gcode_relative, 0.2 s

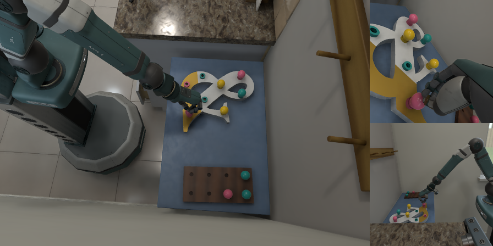R 599 -41 78, 4 -17 -98, 99 14 2, 0, tips 16 45 121, 24 53 124, 6 53 123. Base. Camera 633 -366 895, -5 31 -95, 99 16 0

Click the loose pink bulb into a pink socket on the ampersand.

G91 G1 X-0.8 Y0.0 Z-8.7 A1.5 B0.8 C-1.5 S4.8
M100 (thumb) -0.5 -8.0 3.2
M100 (index) 0.8 4.5 1.5
M100 (middle) 0.1 3.3 2.2
